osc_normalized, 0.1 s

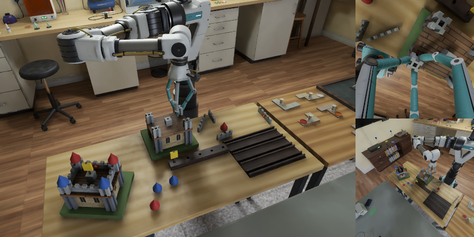R 357 -257 126, -1 -5 -100, -18 -98 5, 23, tips 0 -14 197, 18 9 199, -18 9 199. Base. Camera 1082 -665 720, -69 38 -61, 51 86 -4

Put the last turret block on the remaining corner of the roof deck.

[0.000, 0.000, 0.000, 0.000, 0.000, 0.000, 0.70, 0.000, -0.010, 0.001, 0.010, 0.008, 0.001, -0.012, 0.011, 0.001, 0.000, 0.000, 0.000]
